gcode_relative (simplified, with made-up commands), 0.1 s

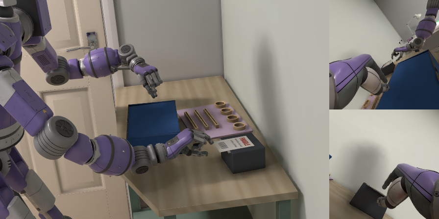R 639 -73 79, 84 22 -50, 48 13 87, 14, tips 15 26 125, 16 67 125, 6 43 75, -10 40 66. L 455 269 140, 33 -40 -85, -49 70 -52, 0, tips 15 -38 124, 16 -56 125, 6 -44 74, -10 -40 66. Base. Camera 633 -1491 815, -8 92 -39, 100 4 -9

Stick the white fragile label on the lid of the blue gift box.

T1 G91 G1 X1.1 Y0.3 Z0.0 A0.0 B0.0 C0.0 S14.1
T2 G91 G1 X0.0 Y0.0 Z0.0 A0.0 B0.0 C0.0 S0.1
